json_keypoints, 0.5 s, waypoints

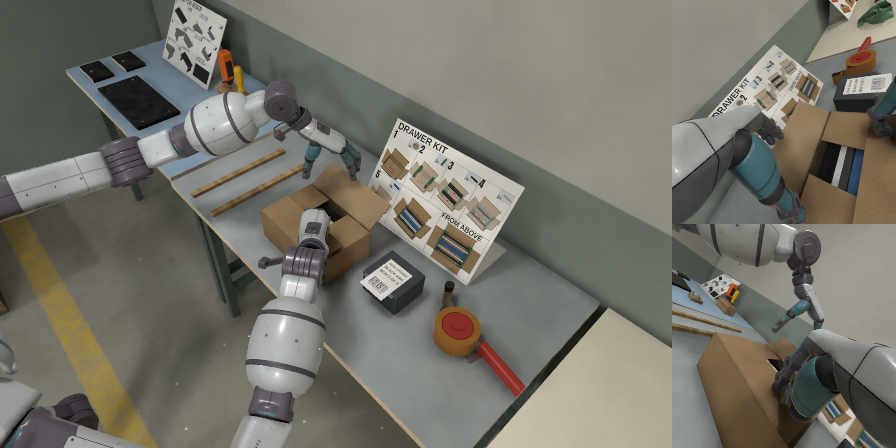R 843 -129 124, 37 33 -87, 66 56 50, 0, tips 18 53 145, 34 53 151, 5 61 153. L 986 -5 185, 2 0 -100, -77 64 -1, 112, tips 21 8 153, 30 -124 155, 5 -124 154. Base. Camera 361 -809 1009, 44 55 -71, 78 -63 0
{"right": {"points": [798.0, -168.8, 228.0, 836.4, -134.7, 119.1, 849.5, -123.4, 129.1], "thumb": [18.3, 53.2, 144.8], "index": [33.9, 53.2, 151.3], "middle": [4.5, 61.0, 152.9]}, "left": {"points": [983.3, -5.4, 304.8, 935.3, 37.3, 183.9, 1036.5, -47.5, 185.8], "thumb": [21.0, 8.4, 153.1], "index": [29.9, -124.2, 154.8], "middle": [5.4, -123.9, 154.3]}, "base": [0.0, 0.0, 0.000]}

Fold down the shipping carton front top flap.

{"right": {"points": [797.5, -168.9, 226.2, 835.8, -134.9, 117.2, 848.9, -123.6, 127.2], "thumb": [18.9, 46.6, 148.6], "index": [33.1, 60.2, 154.0], "middle": [5.1, 61.3, 153.7]}, "left": {"points": [1032.7, -1.7, 308.4, 976.9, 29.7, 187.6, 1091.6, -33.8, 189.3], "thumb": [21.0, 7.8, 153.0], "index": [30.0, -124.6, 154.4], "middle": [5.3, -124.0, 154.2]}, "base": [-0.3, 0.4, 0.000]}
